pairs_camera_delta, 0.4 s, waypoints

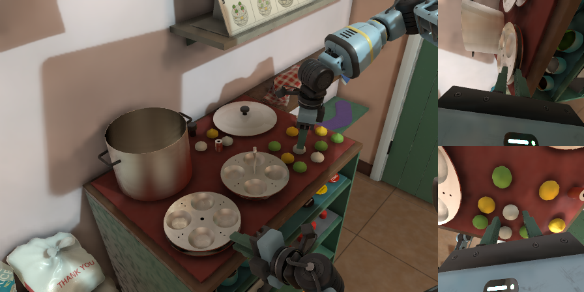R 243 -20 1075, -4 79 61, 25 -59 77, 48. L 41 209 797, -65 -12 75, 27 88 38, 16. Base. Camera 699, -4 -80 -60

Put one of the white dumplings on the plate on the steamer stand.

R: position x=-1 y=+15 z=+11 rotation rx=+0.0 ry=+0.1 rz=+0.0 grip=-3 | L: position x=+0 y=+0 z=+0
